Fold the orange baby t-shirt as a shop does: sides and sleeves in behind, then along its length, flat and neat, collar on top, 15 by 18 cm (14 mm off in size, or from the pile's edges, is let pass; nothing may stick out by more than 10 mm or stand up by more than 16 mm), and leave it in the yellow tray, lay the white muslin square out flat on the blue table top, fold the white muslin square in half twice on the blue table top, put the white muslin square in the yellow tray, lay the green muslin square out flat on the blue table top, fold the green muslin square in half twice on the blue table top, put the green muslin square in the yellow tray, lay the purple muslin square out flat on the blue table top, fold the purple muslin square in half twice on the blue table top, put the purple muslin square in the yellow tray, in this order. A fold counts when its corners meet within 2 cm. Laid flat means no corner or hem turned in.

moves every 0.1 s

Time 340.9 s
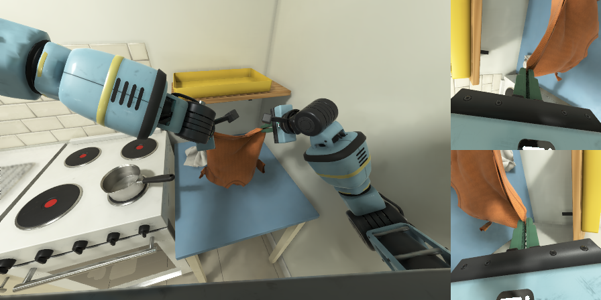C540 R536575372466560573486421559004e594595291 L485572360501563578516577438003e423501292 E497540

R499477506506498502500 L499482503506500501500e502490493
R499479506505498501500 L499483503506500501500
R499479506505498501500 L499484503505500501500
R499484504504499501500 L498488503504499502500
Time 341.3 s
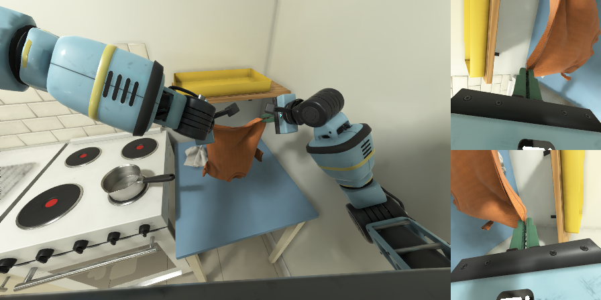C540 R535566375463553576486416552004e594592294 L485565361500556583514582444003e423498290 E497540

R499485503504499502500 L499488503504499501500
R499486503503499501500 L500490502504500501500
R499492502 L499494501
R499497500501500500500
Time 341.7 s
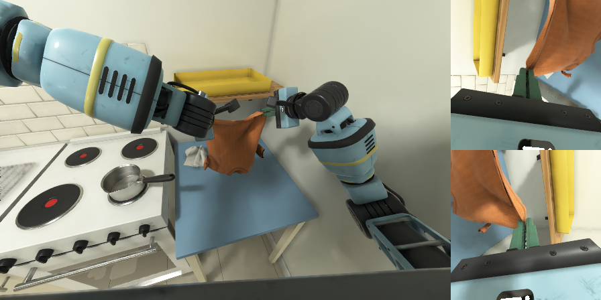C540 R535560376462550578487414549004e593590296 L485560362499552585513585449003e423496288 E497540

hold
hold
hold
hold
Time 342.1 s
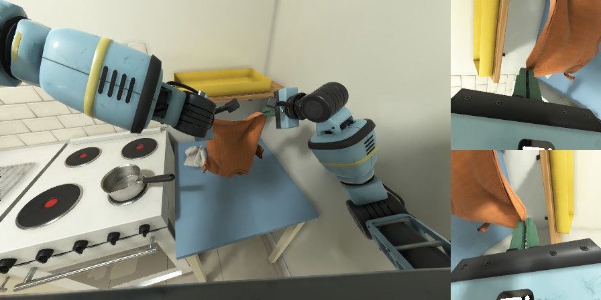C540 R535560376461549578487413548004e593590295 L485560362499552585513585449003e423496288 E497540

hold
hold
hold
hold
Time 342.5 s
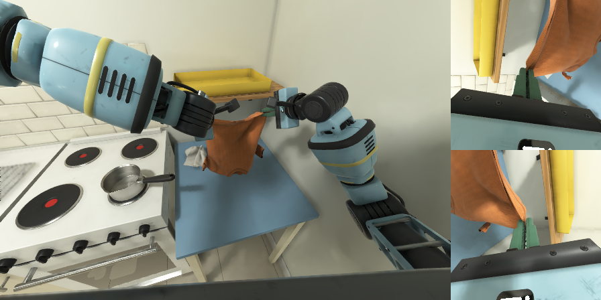C540 R535561375462549578487413548004e593590295 L485560362499552585513585449003e423496288 E497540

hold
hold
hold
hold
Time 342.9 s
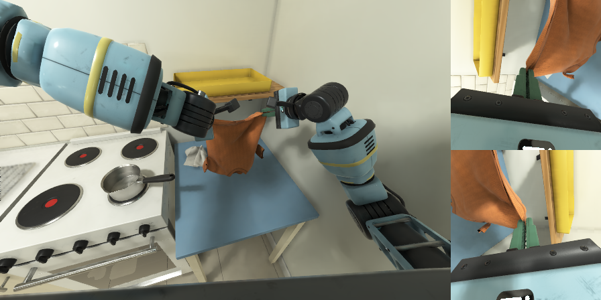C540 R535561375462549578487413548004e593590295 L485560362499552585513585449003e423496288 E497540

hold
hold
hold
hold
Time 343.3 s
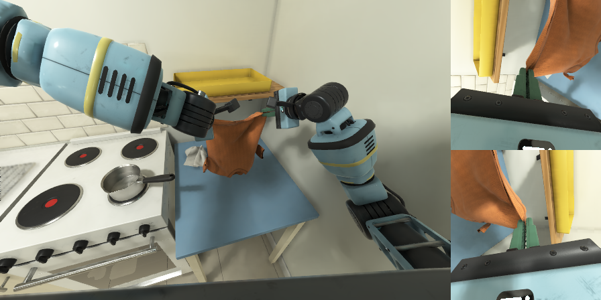C540 R535561375462549578487413548004e593590295 L485560362499552585513585449003e423496288 E497540

hold
hold
hold
hold
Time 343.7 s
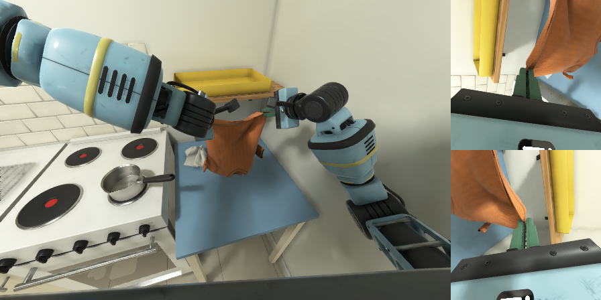C540 R535561375462549578487413548004e593590295 L485560362499552585513585449003e423496288 E497540

hold
hold
hold
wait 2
Re492506501
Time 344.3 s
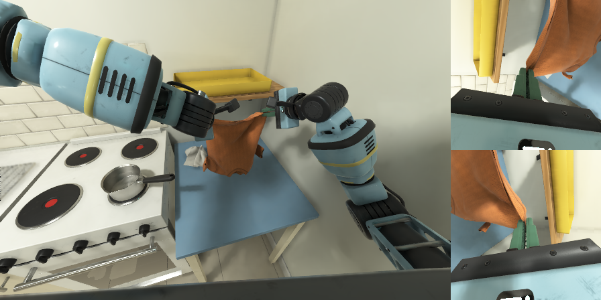C540 R535561375462549578487413548004e593590295 L485560362499552585513585449003e423496288 E497540

Re482512501
Re475515500
Re473513500 L500499500
R500501500e473512499
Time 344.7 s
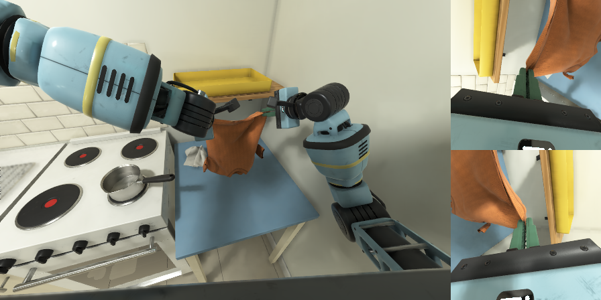C540 R535560375461549578487413548004e584595295 L485560362499552585513585449003e423496288 E497540

Re482508500
R500500500500500500500
hold
R500499500
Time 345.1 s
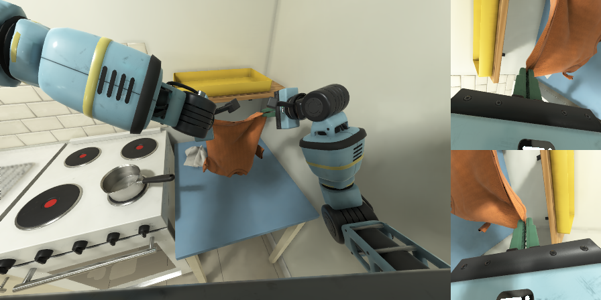C540 R535560375461549578487413548004e580597295 L485560362499552585513585449003e423496288 E497540

hold
hold
hold
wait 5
R498500508 L498500508
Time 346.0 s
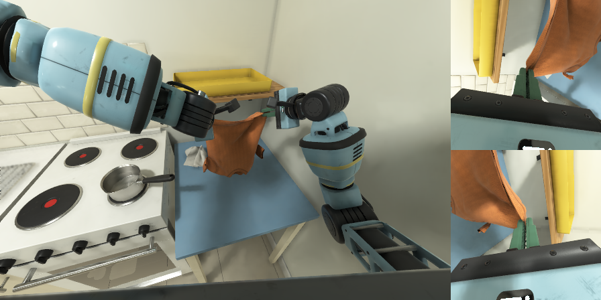C540 R535560375461549578487413548004e580597295 L485560362499552585513585449003e423496288 E497540

R496501515 L496500515
R495501520 L494501520e500504503
R495500521 L493501521
R495500521 L493500521
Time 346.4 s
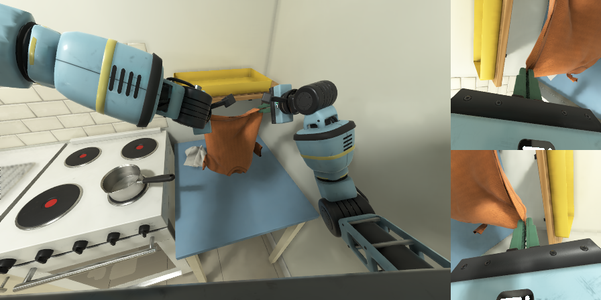C540 R533560383461549578487413548004e578594298 L482560369499552585513585448003e423498290 E497540

R494502521 L493501521e495513508
R494501522500500500500 L493502522e493517510
R494502523 L493502523e494516509
R495503522499500500500 L493503522e498513508
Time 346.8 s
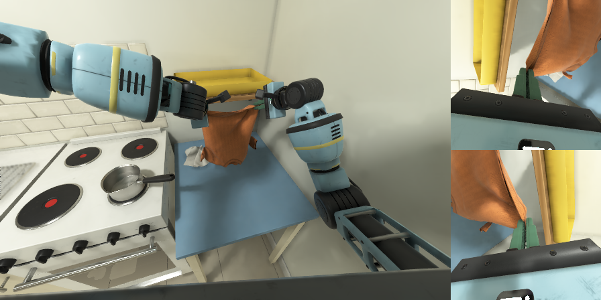C540 R530562394461550577487414549004e574590301 L479561380499552585513584448003e421504293 E497540

R495502521 L494502521e501509506
R495503519 L494503520e503508505
R495504518500500499500 L495504518
R496505516499500499500 L495505515
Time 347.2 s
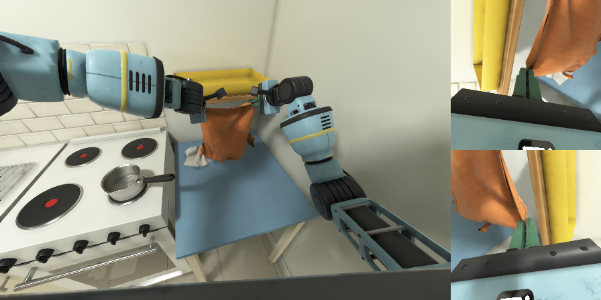C540 R528563403461551577486414550004e571585305 L477563389499552585513585449003e421508296 E497540

R497507513 L496508512e498513507
R498507508499500500500 L497507509e496514507
R499508505499500500500 L498509505e496514506
R500516502498500500500 L500516502499500499500
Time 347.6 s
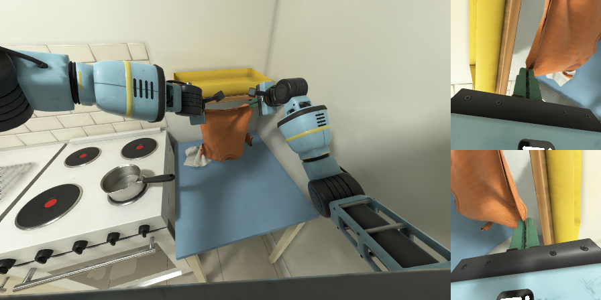C540 R527566406461552576486415551004e570583305 L476566392499552585514585448003e420514298 E497540

R500527499497501499500 L500526500498500499500
R501531497496501499500 L501530496497500499500
R502526493497500499500 L502526492496500499500
R505523484497500499500 L504523484496500499500
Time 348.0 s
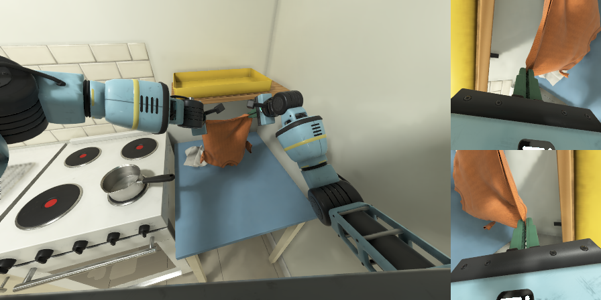C540 R528578403463557573485418556004e570588303 L476578390500557582515581444003e420519300 E497540

R506524477496500499500e506522486 L506523478496500499500e499503501
R507523476495500499500 L507523475496500499500e500502501
R506523477495500499500 L507523476495500499500e500504501
R506524478496500499500 L505525478495500499500e499507502
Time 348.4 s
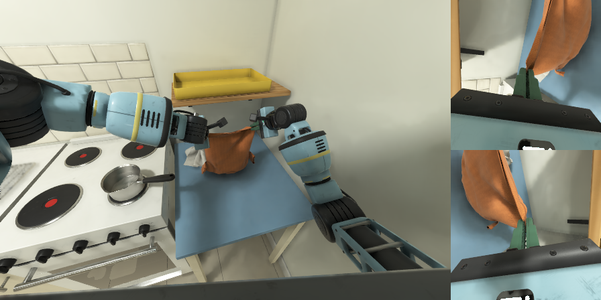C540 R531588394464562570484422561004e573597297 L479588380501562579516577439003e419521301 E497540

R506525479496500499500 L505524479496500499500e500507503
R506526479495500499500 L506526478495500499500
R506524479495499499500 L507525478495500499500
R506523478495499499500 L506523478495500499500
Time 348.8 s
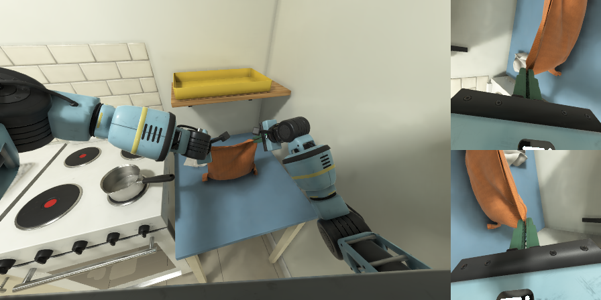C540 R533599384464567565482427566004e577604290 L481599370502567574518573434003e419525302 E497540

R506526478495500498500 L506525477495500499500
R506525478495500498500 L506525477495500499500
R505524478495500499500 L506525478495500499500e503510503
R506525478495500499500 L506525478495500499500e504509503
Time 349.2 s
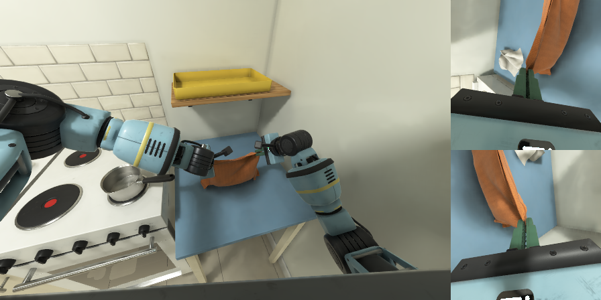C540 R536610374466572560481432571004e581610282 L484610361503572569519568429003e420529304 E497540

R506525478495500499500 L506524478495500498500e503511503
R506524478494500499500 L506524477495500498500e502512503
R506523478495500498500 L506523478495500499500
R506523478495500498500 L506523478494500499500
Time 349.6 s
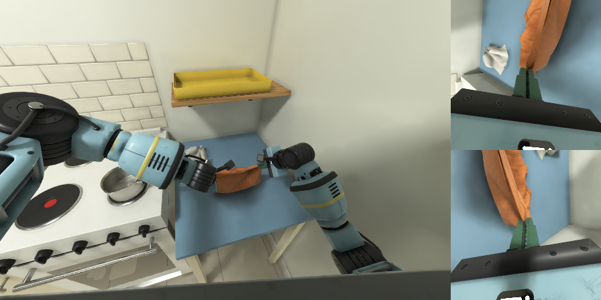C540 R538620365468577555480438576004e584615275 L487620351504577564520562424003e421534305 E497540

R506523478494500499500e504509482 L506522478494500499500
R506521478494500499500 L506521477495500498500
R505521478495500499500 L505520478495500498500
R505521478495500498500 L505521478494500499500
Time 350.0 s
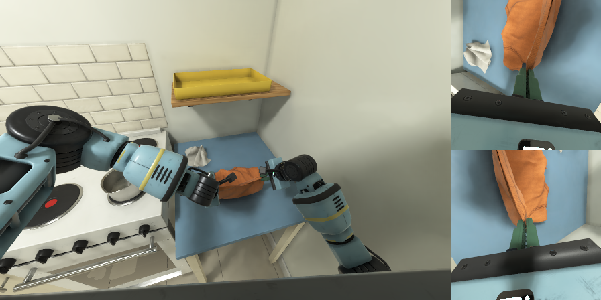C540 R541629356469582548479444580004e587619267 L489629342506581558522555419003e422540306 E497540

R506520479495500498500 L506520479495500499500
R506519480495500499500 L506519479495500499500
R505518480495500499500 L505519480495500499500e505511501
R505517481495500499500 L505517481495500499500e505510501
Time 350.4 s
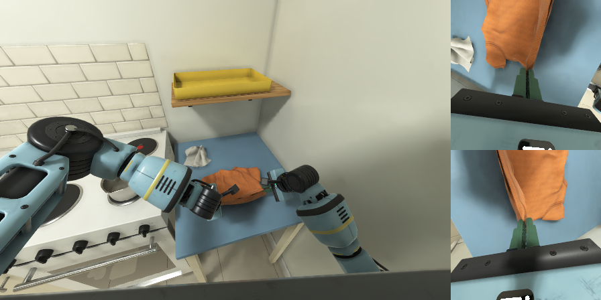C540 R543637347471586543478451584004e590621261 L491637333507585552522549416003e424546307 E497540

R505518481495499498500 L505517481495500498500e504511501
R505518482494500498500 L505517482495500498500
R504516483495500499500 L504517483495500499500
R504516485495500499500 L504515485495500499500
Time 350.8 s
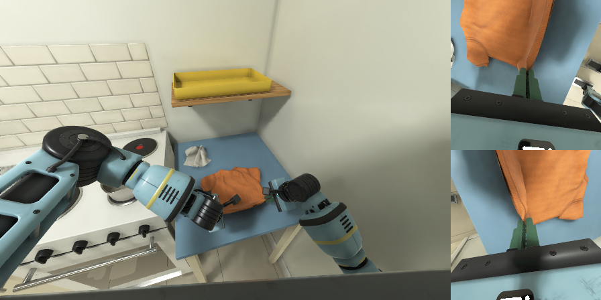C540 R545644340472589537477457587004e592622255 L493644326509588546523543413003e426551307 E497540

R505516486495500499500 L504515485495500499500
R504515486495500499500e500503490 L504514486495500498500
R504514487495500499500 L504515487495500498500
R503513488496500499500 L503513488495500499500
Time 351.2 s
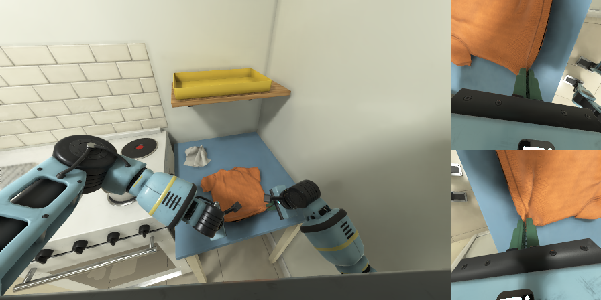C540 R547651334474592529476464590004e592623251 L495651320511592539524535410003e426556306 E497540

R503513489496500498500 L503513488496500499500
R503512489496500498500 L503511490496500499500
R503511490496500499500 L502511490496500499500
R502510491496500499500 L502509491496500499500
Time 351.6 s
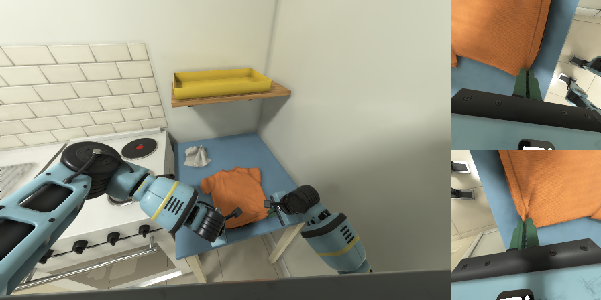C540 R548656329476594524475470592004e593623248 L496656315512593533525530408003e427560306 E497540

R501508493497500499500 L502508493497500499500
R501505496498500500500 L501505496
hold
hold
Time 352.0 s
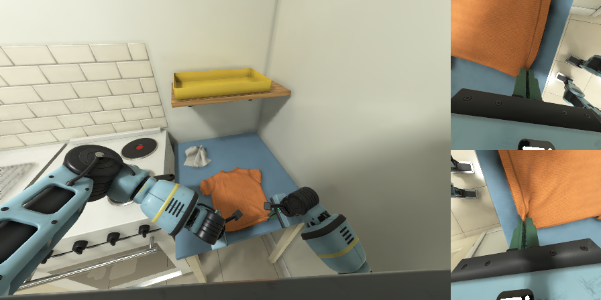C540 R548658328476595522475472593004e593623248 L496657314513594532525528407003e427562306 E497540

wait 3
R500499499500500500505 L501500498500500500510
R501499497500500500516 L501500497500500500517e503498501
R501500495 L502500495
R502500494500500500510 L502499494500500500513
